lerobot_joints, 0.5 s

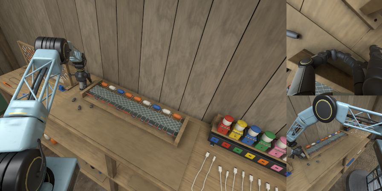R joints -7 70 3 57 -3 55 5, 922 121 34, -3 0 -100, 100 7 -3, 15, tips 0 -21 175, 30 111 168, 0 17 177, -30 111 168. Torso joints 603. Base. Camera -111 -324 878, 76 -4 -65, 1 -100 7
{"j1.pos": -6.6, "j2.pos": 70.2, "j3.pos": 2.8, "j4.pos": 56.6, "j5.pos": -2.7, "j6.pos": 55.0, "j7.pos": 5.1, "grip.pos": 10, "thumb_x.pos": 0.0, "thumb_y.pos": -20.8, "thumb_z.pos": 174.9, "index_x.pos": 30.3, "index_y.pos": 111.3, "index_z.pos": 167.7, "middle_x.pos": 0.0, "middle_y.pos": 17.1, "middle_z.pos": 176.5, "ring_x.pos": -30.3, "ring_y.pos": 111.1, "ring_z.pos": 167.7, "t1.pos": 603.4, "forward.pos": 0.0, "left.pos": 0.0, "turn_left.pos": 0.0}

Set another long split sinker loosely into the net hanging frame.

{"j1.pos": -6.6, "j2.pos": 68.5, "j3.pos": 2.8, "j4.pos": 57.5, "j5.pos": -2.6, "j6.pos": 55.8, "j7.pos": 5.1, "grip.pos": 0, "thumb_x.pos": 0.0, "thumb_y.pos": -13.0, "thumb_z.pos": 172.3, "index_x.pos": 30.3, "index_y.pos": 98.9, "index_z.pos": 175.2, "middle_x.pos": 0.0, "middle_y.pos": 6.3, "middle_z.pos": 172.5, "ring_x.pos": -30.3, "ring_y.pos": 98.9, "ring_z.pos": 175.1, "t1.pos": 603.5, "forward.pos": 0.0, "left.pos": 0.0, "turn_left.pos": 0.0}
